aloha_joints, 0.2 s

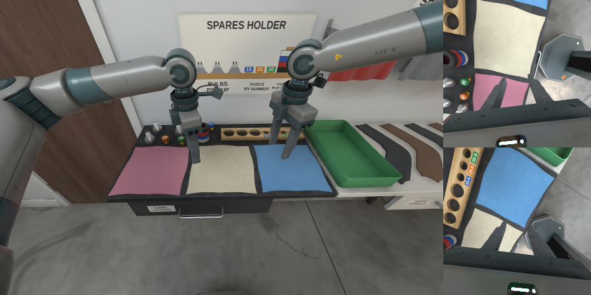R joints 129 34 -126 113 -64 69 -46, 540 -183 960, 0 0 -100, -94 -35 1, 60. L joints 95 29 -82 110 98 -98 13, 538 92 942, -1 0 -100, -94 -35 1, 60. Torso joints 594. Base. Head 0 42. Camera 139 0 1326, 74 0 -67, 0 -100 0
[1.663, 0.504, -1.430, 1.927, 1.716, -1.713, 0.223, 0.47, 2.253, 0.591, -2.194, 1.973, -1.110, 1.206, -0.809, 0.47, 0.594, 0.000, 0.000, 0.000, 0.002, 0.734]

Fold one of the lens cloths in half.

[1.633, 0.500, -1.439, 1.894, 1.671, -1.705, 0.022, 0.47, 2.194, 0.522, -2.195, 1.933, -1.140, 1.158, -0.610, 0.47, 0.594, 0.000, 0.000, 0.000, 0.001, 0.734]
